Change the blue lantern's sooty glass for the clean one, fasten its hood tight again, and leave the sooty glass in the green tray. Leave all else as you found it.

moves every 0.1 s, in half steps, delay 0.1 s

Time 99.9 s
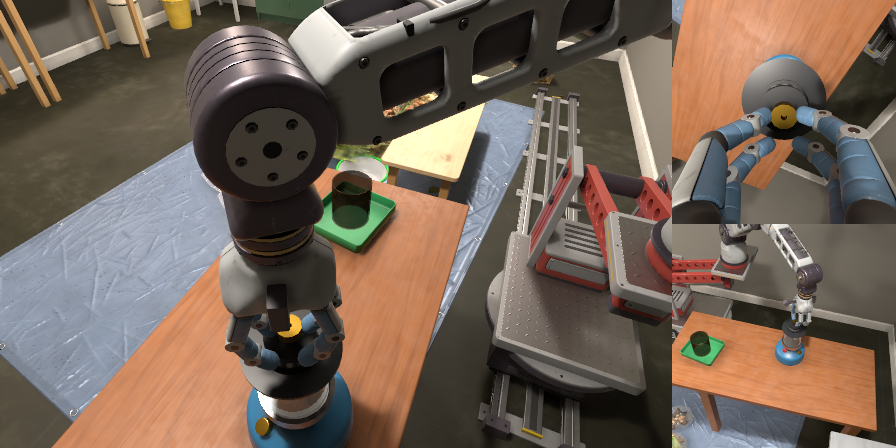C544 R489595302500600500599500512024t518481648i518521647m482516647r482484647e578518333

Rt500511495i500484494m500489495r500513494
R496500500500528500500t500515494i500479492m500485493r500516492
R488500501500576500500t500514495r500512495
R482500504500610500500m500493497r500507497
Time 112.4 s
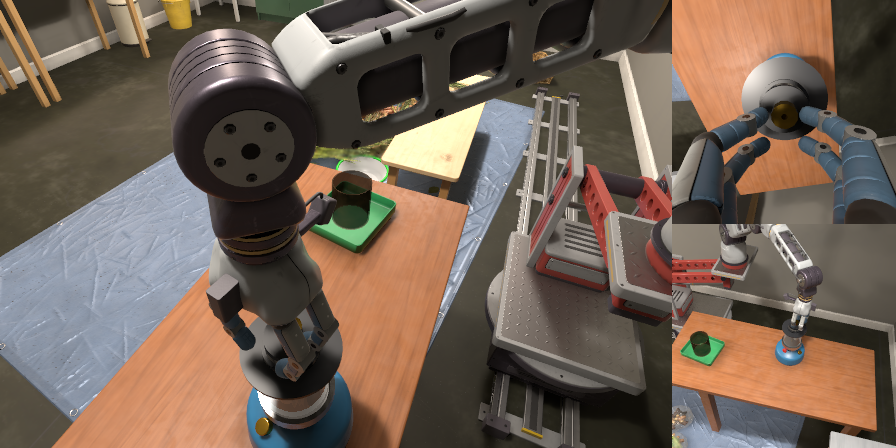C544 R487596302500600500588500453029t519478646i518524646m482523646r482477647e576521333

R504500500500470500500t500504500i500499500m500495500r500505500
Rt499500500i500499500m500498500r500502500
Rt500506498i500489496m500492497r500509497
R500500500500506500500t500512495i500478491m500483492r500518492
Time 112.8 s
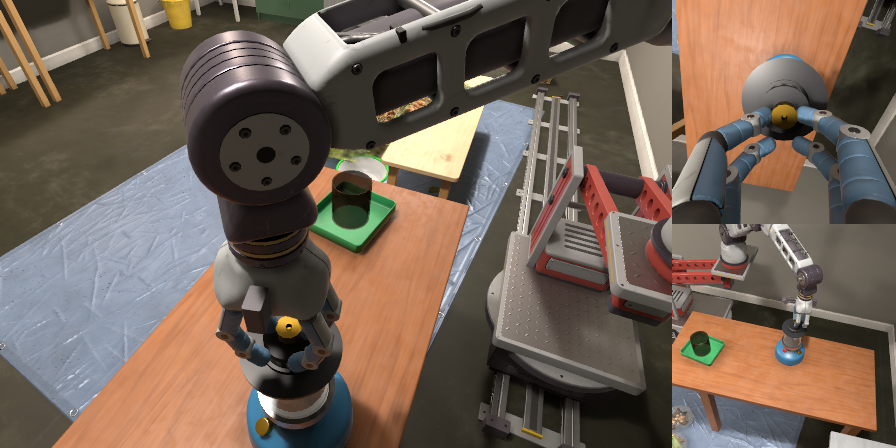C544 R488596302500600500599500485024t519481647i518521647m482516647r482483647e577520332

R494500501500544500500t500518492i500471486m500476488r500524488
R487500506500588500500i500472487m500483491r500517491
R483500510500612500500t500519492m500486493r500514493
R485500514500618502500i500472488
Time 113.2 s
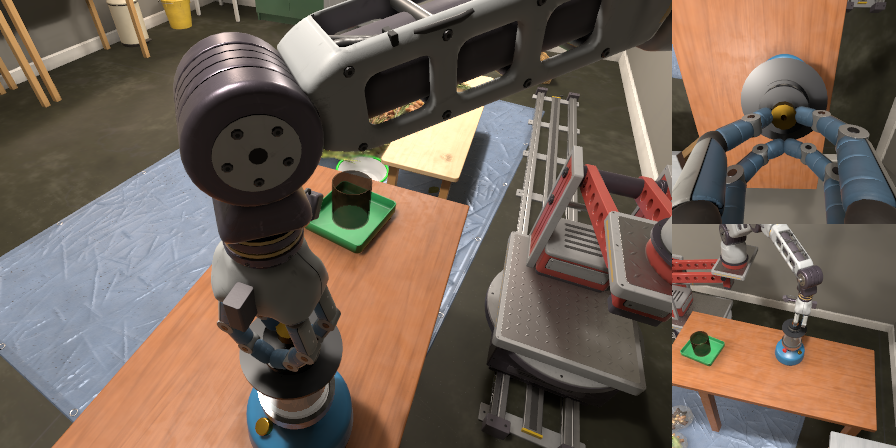C544 R486596302500600500584500445020t518482646i518518646m482505642r482494642e575522333

R488500515500618502500
R492498517498618502500
R496498519498618502500
R500500518500616502500
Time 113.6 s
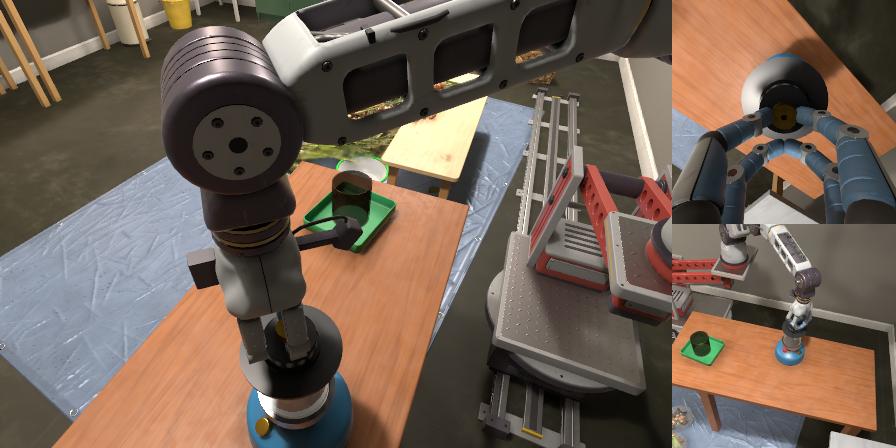C544 R484596306500600500512500401020t519483646i518519647m482505642r482495642e574522334

R502500518500616500500
R506500517500618500500
R510500515500618502500
R514500513500618502500
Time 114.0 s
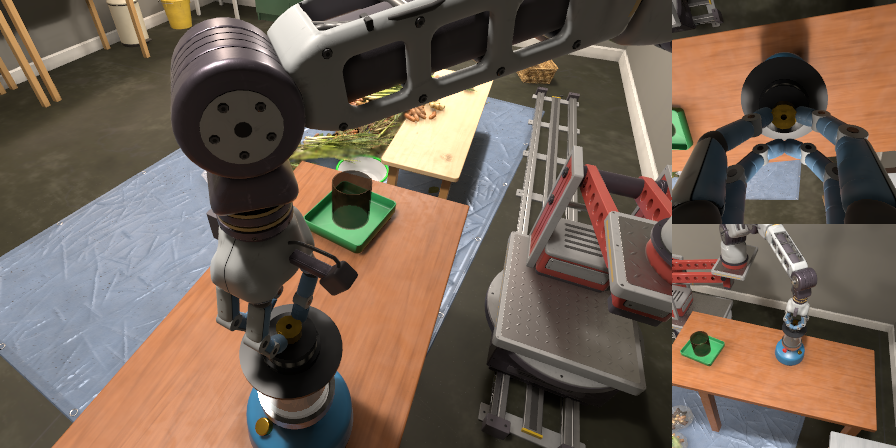C544 R486596309500600500433501426020t519482646i518518647m482505642r482495642e576520336

R515500510498618502500
R517500506498618502500
R516500502500618500500
R516500498500618500500
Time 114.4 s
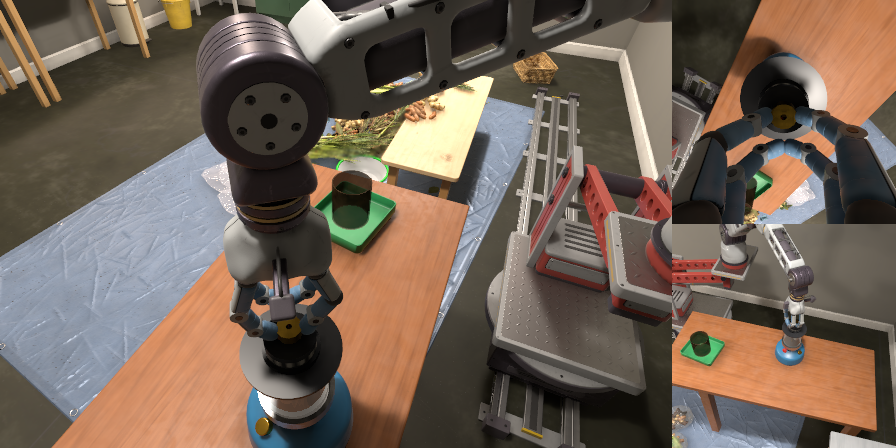C544 R489596310500600500400500503020t519482646i518518647m482505642r482495642e579516337

R515502494500618502500
R515502490500616502500
R511502489500608500500
R509504489500598500500
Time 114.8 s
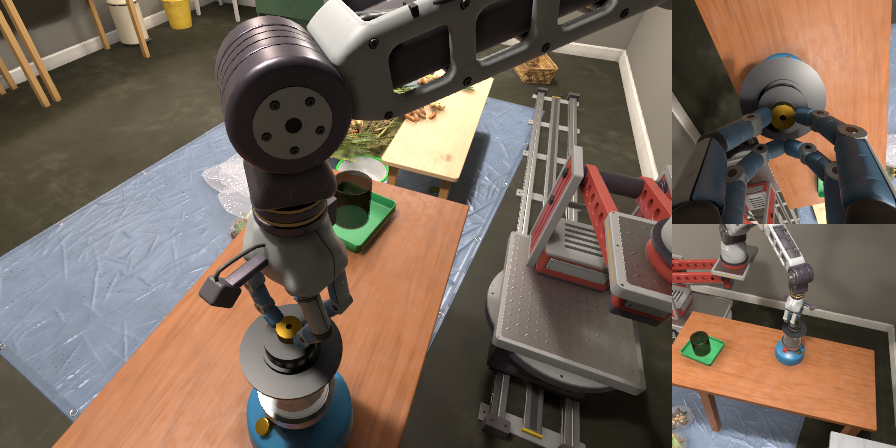C544 R492596309500600500436500577020t518482646i518517647m482505642r482495642e581514336

R505504489500584502500
R503504490500574502500
R501504492500564500500
R501504492500554500500
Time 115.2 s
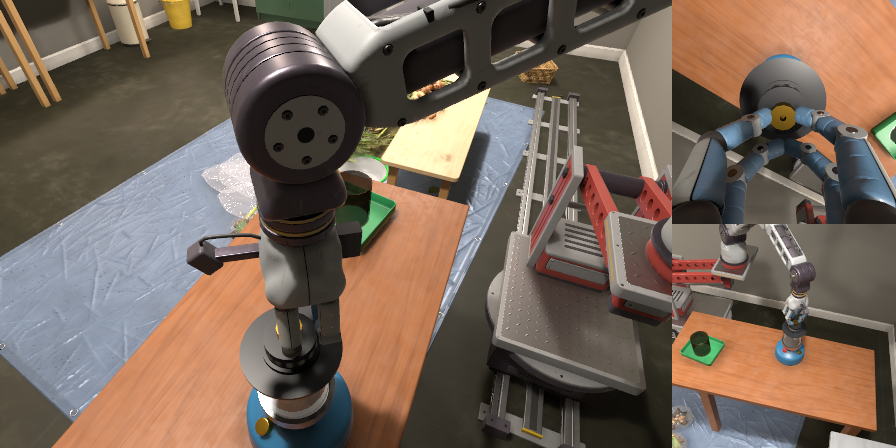C544 R493596306500600500490500600020t518482646i518517647m482505642r482495642e581513335

R499504494500546500500
R499504494500540500500
R500504496500532498500
R500504496500526498500
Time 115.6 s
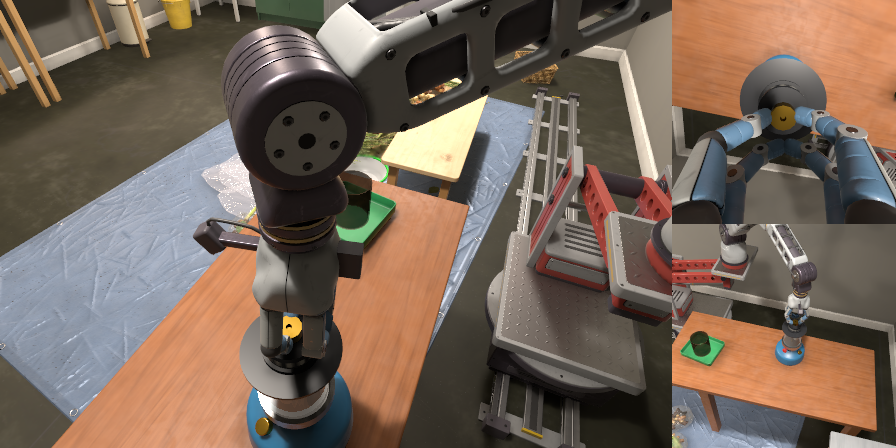C544 R493596305499600500522501597020t517482646i518517647m482505642r482495642e581514335

R500504498500516500500
Ri499473488
Ri499473488
Ri498473488
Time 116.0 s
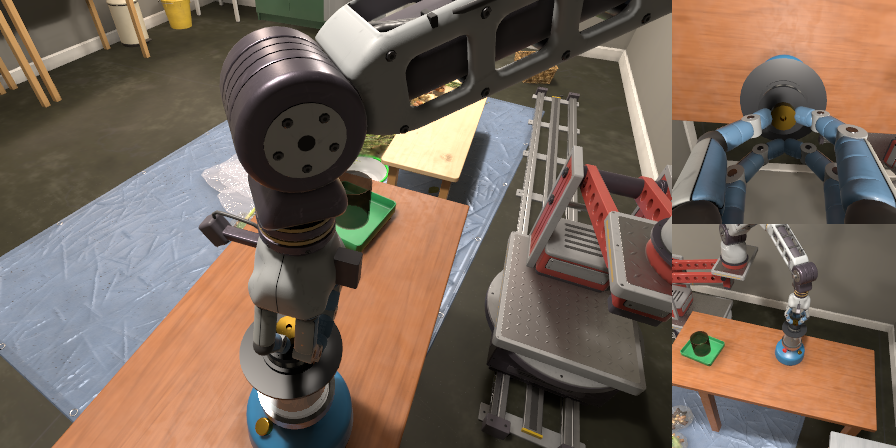C544 R493596305499600499531501595020t517482646i518518647m482506642r482495642e581514335

Rt501516494i499478491m500489495r500511495
Rt500506498i499491497m500496498r500504498
Rt500499500i500500501m500501500r500499500
Ri500501500
Rt500499500
Ri500501500m500501500r500499500
Rt500498500i500502500m500502500r500498500
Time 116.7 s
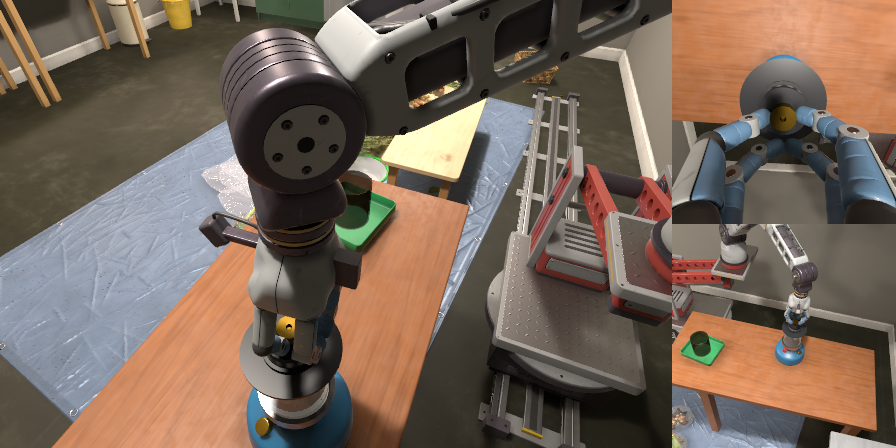C544 R493596305499600500531501595024t517479647i518520647m482507642r482493642e581514335

Rt501495499i500505499m500508501r500492501
Rt501495500i500505499m500512503r500488503
R500500500t501498500m500512503r500488503
R500498500i500502500m500510503r500490503
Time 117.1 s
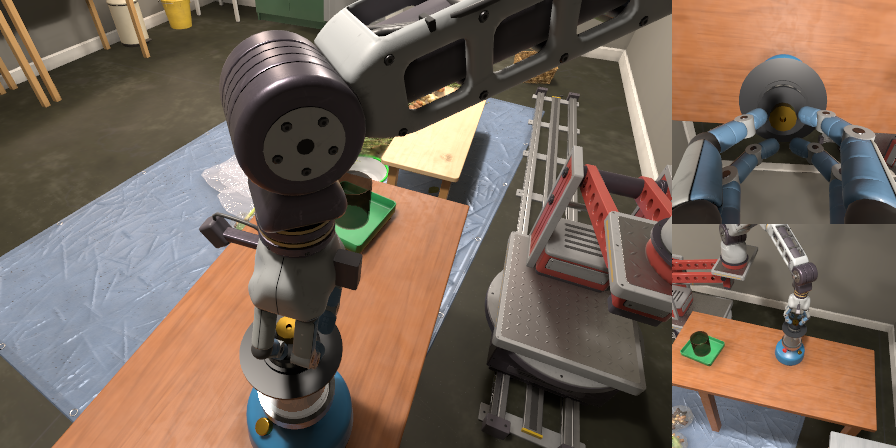C544 R493596305500600500531501595033t518475646i518524646m482516644r482484644e581514335

R500484500t500497500i500504500m500509502r500490502
R500464500t500493500i500507500m500511501r500489501
R502448502t500492500i500508500m500510500r500490500
R508440503m500507500r500493500
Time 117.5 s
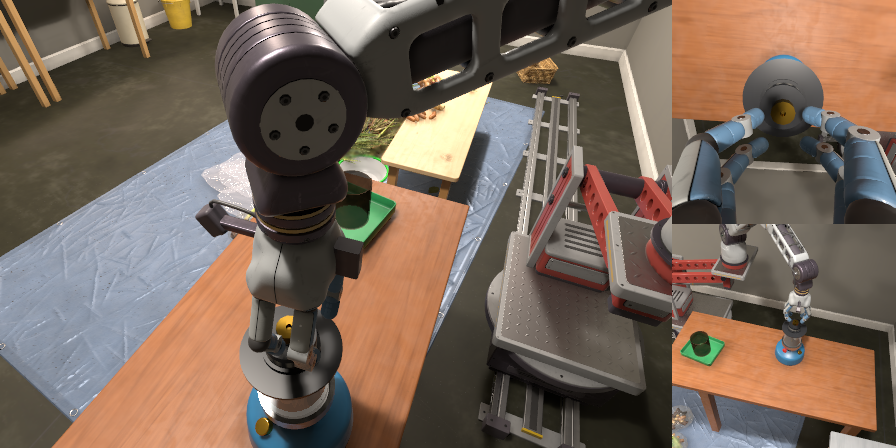C544 R493590305500600500531501595045t518469647i518530646m482529646r482471647e582513335

R521442506m500504500
R533452510
R544466515
R548476517
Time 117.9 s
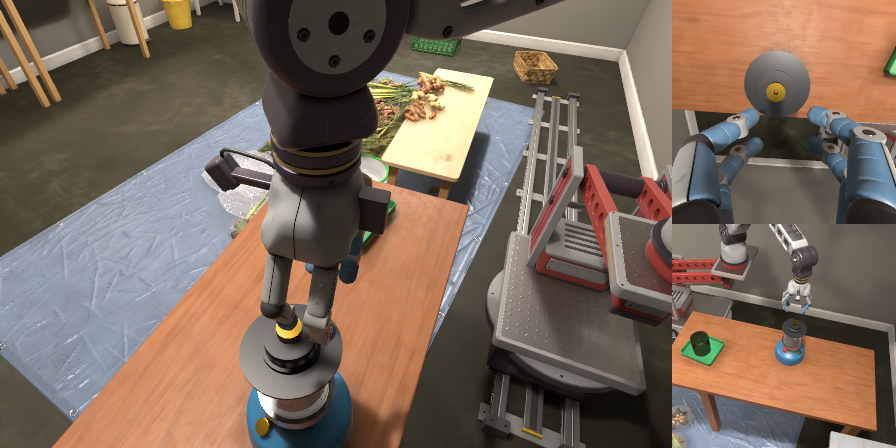C544 R498580306499600499531501595050t518467647i518533646m482533646r482467647e587508337

R546486515
R538492512
R521498506
hold
